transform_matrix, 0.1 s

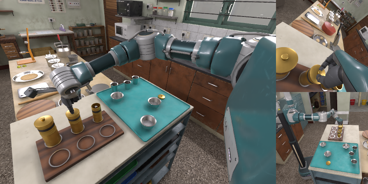R 651 -45 154, 0 0 -100, 82 -58 0, 3, tips 15 33 124, 16 58 125, 7 45 63, -11 43 56, -22 42 51. Base. Camera 207 234 559, 33 -76 -56, -90 -43 5
matrix: 0.576 0.817 -0.003 0.651 0.817 -0.576 0.001 -0.045 -0.001 -0.003 -1.000 0.154; gripper: 0.003; thumb: 0.015 0.033 0.124; index: 0.016 0.058 0.125; middle: 0.007 0.045 0.063; ring: -0.011 0.043 0.056; little: -0.022 0.042 0.051
base: 0.000 0.000 0.000

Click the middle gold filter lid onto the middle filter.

matrix: 0.576 0.817 -0.002 0.650 0.817 -0.576 0.001 -0.046 0.000 -0.002 -1.000 0.158; gripper: 0.000; thumb: 0.016 0.044 0.121; index: 0.017 0.048 0.122
